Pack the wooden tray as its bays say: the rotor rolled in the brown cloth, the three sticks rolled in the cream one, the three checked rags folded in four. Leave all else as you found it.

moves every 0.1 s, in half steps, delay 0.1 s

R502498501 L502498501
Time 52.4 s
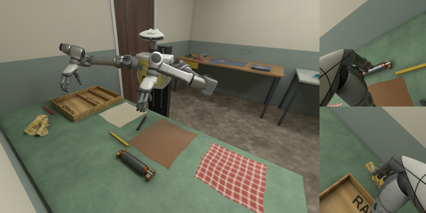C530 R358594484500600500464500407104t509490633i525612635m507613635r489613631e337572585 L484590422500600500536500593104t509510633i525388635m507387635r489387631e575575458

B500502499
B499508498
B497517495
B495525493
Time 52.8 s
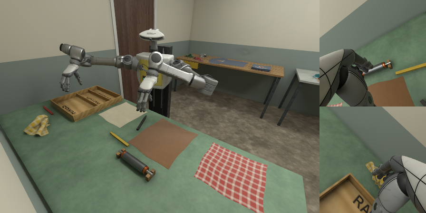C530 R359595484501600500464500407104t509490633i525612635m507613635r489613631e338572585 L484590422501600500537500593104t509510633i525388635m507387635r489387631e576575457

B494533491
R506496502 B493541489
B492548486
B492553484
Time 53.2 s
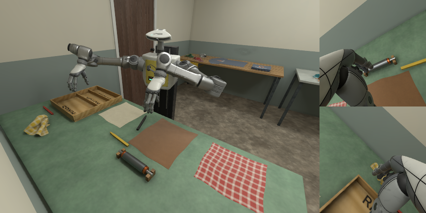C530 R371594485500600500461500408104t509490633i525612635m507613635r489613631e352572586 L495590419500600500539500592104t509510633i525388635m507387635r489387631e586575452

B491559483
B490564482
B489567481
B489569480
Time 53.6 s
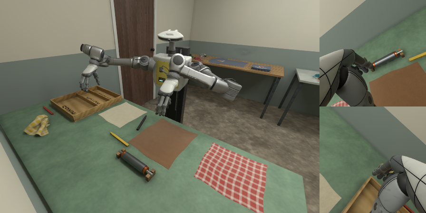C530 R391594486500600500456500410104t509490633i525612635m507613635r489613631e376572588 L512590413500600500544500590104t509510633i525388635m507387635r489387631e603575442

B489571480
B489571480
B489571480
B489569480
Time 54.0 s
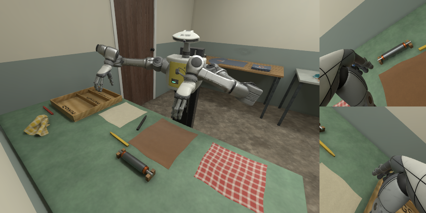C530 R415594486500600500451500413104t509490633i525612635m507613635r489613631e406572588 L531590406500600500549500587104t509510633i525388635m507387635r489387631e623575429

B489566481
B490562482
B491557484
B492551485
